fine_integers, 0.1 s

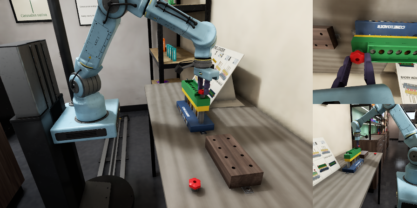R 546 -216 173, -1 0 -100, -24 97 0, 30. Base. Camera 295 -897 428, 10 91 -40, 99 -12 -4
54602,-21581,17304,3776,-31121,32,3002,0,0,0

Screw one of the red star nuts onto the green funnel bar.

55359,-21777,17305,-3581,-31211,165,43,-2,17,-1
